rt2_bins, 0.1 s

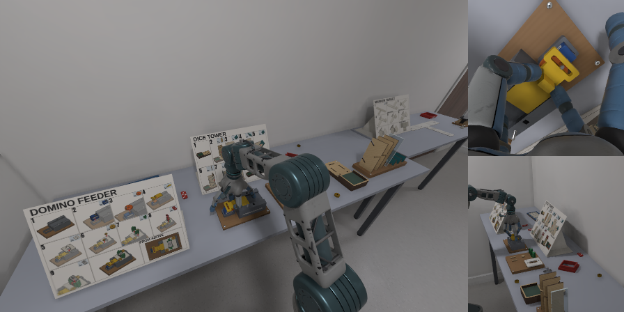R 513 336 72, -1 0 -100, 78 63 -1, 24, tips 0 -21 156, 98 0 155, 0 22 157, -99 0 155. Base. Camera 24 188 689, 78 23 -58, 29 -96 0

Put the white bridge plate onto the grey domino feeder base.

0 128 128 131 128 128 128 211 128 128 128 133 128 125 128 128 128 122 128 124 128 128 128
